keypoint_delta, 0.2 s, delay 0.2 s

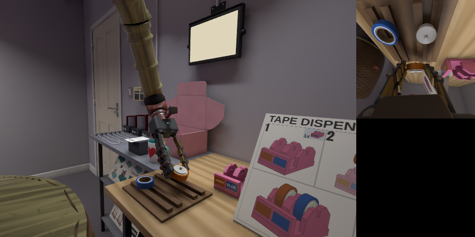R -1 220 553, 33 75 -58, 78 12 61, 56. Base. Camera 308, 0 12 99, 100 -2 0

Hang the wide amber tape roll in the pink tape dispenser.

R578461531448530538433540524 B500500500
